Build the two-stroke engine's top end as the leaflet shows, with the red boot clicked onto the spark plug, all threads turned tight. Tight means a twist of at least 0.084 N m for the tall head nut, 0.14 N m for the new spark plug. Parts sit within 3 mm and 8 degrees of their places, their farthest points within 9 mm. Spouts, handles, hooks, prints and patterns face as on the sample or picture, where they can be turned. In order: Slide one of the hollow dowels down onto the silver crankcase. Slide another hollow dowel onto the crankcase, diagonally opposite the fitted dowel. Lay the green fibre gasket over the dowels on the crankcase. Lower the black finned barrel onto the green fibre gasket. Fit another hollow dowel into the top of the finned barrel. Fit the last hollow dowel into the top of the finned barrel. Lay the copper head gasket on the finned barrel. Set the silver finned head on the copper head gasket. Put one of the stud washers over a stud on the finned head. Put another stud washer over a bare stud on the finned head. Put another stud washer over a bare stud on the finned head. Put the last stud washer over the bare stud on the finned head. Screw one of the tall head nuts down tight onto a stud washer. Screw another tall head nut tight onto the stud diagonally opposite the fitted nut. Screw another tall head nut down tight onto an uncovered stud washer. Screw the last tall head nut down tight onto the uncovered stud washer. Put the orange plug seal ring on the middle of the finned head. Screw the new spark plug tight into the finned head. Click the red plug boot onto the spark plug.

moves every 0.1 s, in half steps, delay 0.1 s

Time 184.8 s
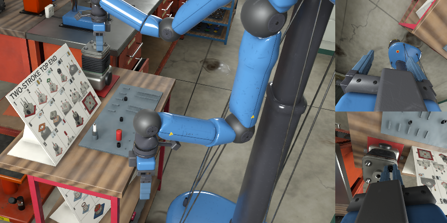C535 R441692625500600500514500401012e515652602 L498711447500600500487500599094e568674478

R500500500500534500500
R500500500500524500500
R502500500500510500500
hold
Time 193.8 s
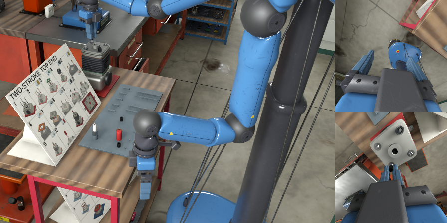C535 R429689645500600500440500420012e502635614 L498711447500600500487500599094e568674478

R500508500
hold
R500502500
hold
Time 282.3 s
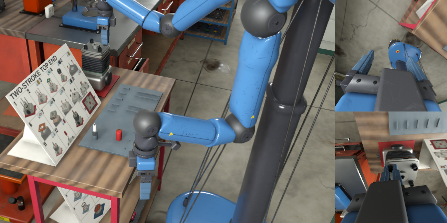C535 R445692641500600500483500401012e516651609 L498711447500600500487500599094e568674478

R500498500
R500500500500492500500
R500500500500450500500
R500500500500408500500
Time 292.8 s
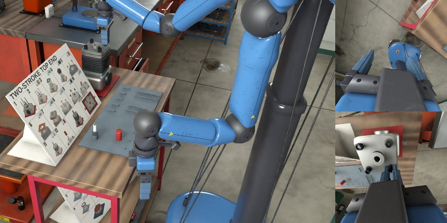C535 R445692641500600500524500597012e516651609 L498711447500600500487500599094e568674478

R500500500500604500500
R500500500500606500500
R500498500500606500500
R500498500500606500500
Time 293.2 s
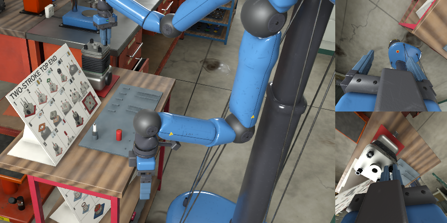C535 R445692641500600500586500550012e516651609 L498711447500600500487500599094e568674478

R500500500498602500500
R500498500498592500500
R500498502500578500500
R500498502500562498500
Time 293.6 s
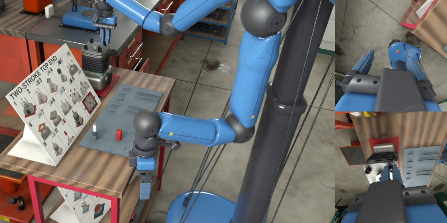C535 R445692641500600499597500477012e516651609 L498711447500600500487500599094e568674478

R500498500500552500500
R500498500500542500500
R500498500500530500500
R500498500500518500500
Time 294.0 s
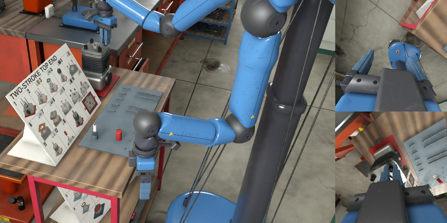C535 R445692641500600499581500441013e516651609 L498711447500600500487500599094e568674478

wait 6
R500498500500500500510
R500498500500500500508
hold
hold
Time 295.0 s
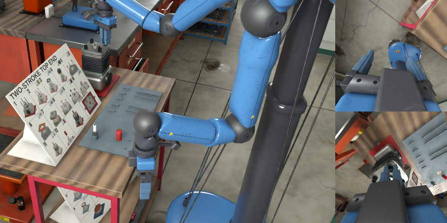C535 R445692641500600499577500436013e516651609 L498711447500600500487500599094e568674478

hold
hold
hold
hold
R500486500500500500509
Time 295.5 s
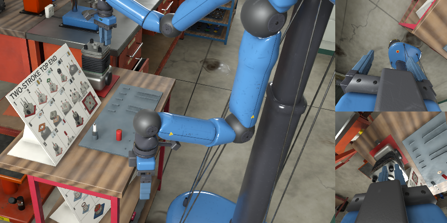C535 R445692641500600499577500436021e516651609 L498711447500600500487500599094e568674478

R502472496500498502500
R505470471505492510500
R512476440508486517500
R519486418508482519500
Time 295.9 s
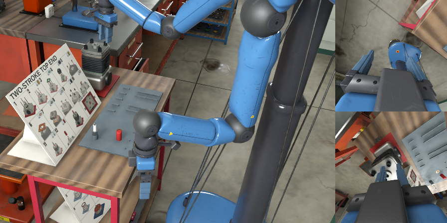C535 R445687637495600502579505439030e517653608 L498711447500600500487500599094e568674478

R522496405506480515500
R524508401503480510500
R524518403502480504500
R524532407500480498500
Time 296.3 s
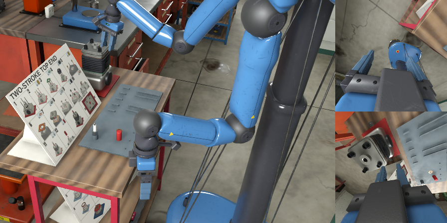C535 R450687616484599504586516452030e528663597 L498711447500600500487500599094e568674478

R525542411497480492500
R527550413497480486500
R527554417496480482500
R527556417498480482500
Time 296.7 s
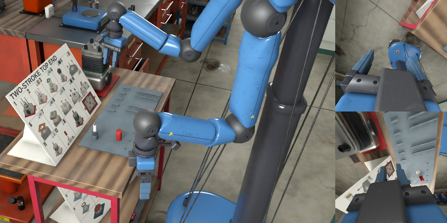C535 R456697597491600501593509465030e535667589 L498711447500600500487500599094e568674478

R526556419498482484500
R524556419499482490500
R523556417500480496500
R523556417500480500500
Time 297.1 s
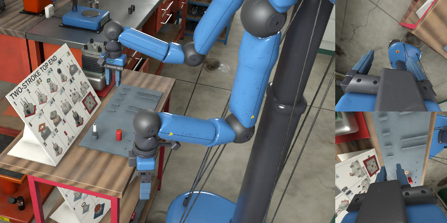C535 R461709578500600500598500479030e538668583 L498711447500600500487500599094e568674478

R524556419498480500500
R522556419498480500500
R522554419500482502500
R520550423500484500500
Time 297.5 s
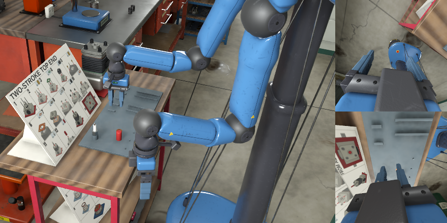C535 R466722560500600500600500495030e543670579 L498711447500600500487500599094e568674478

R517544434498484500500
R513532450498488500500
R509522469498492500500
R504510485
